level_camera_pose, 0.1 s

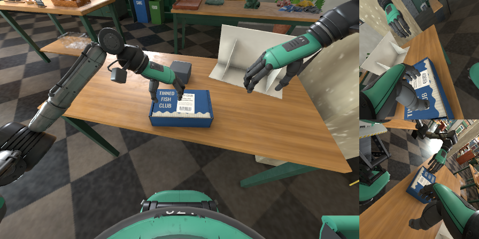R 262 243 296, 8 100 2, -100 8 4, 69, tips 15 5 124, 21 89 126, 4 89 126, -13 90 122, -27 90 109. L -44 309 316, 5 100 3, -99 6 -15, 70, tips 15 -4 124, 21 -89 126, 4 -89 125, -13 -90 122, -27 -89 109. Base. Head 0 46. Camera 1264, 0 81 58, 100 0 0
R566561324508600502400508504069t500500500i500500500m500500500r500500500l500500500 L489577329505600503401506485070t500500500i500500500m500500500r500500500l500500500 B500500500 E500500

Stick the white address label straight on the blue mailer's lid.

R567561320503600502402502522070l500501500 L476574327506600504404507471070r500499500l499497499
